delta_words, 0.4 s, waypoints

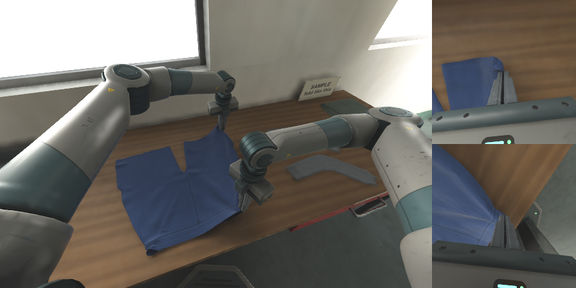R 93 541 225, -2 99 -11, 60 -7 -80, 2. L 31 535 629, 1 99 15, 95 -5 31, 3. Base. Head 2 46. Camera 1440, 0 72 69, 100 0 0

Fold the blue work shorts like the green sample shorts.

R left 26 up 33 near 9 tipaway 6 ccw 14 close 2 L left 36 up 57 near 13 tipaway 3 ccw 1 tipright 2 close 3 B500500500 E501500
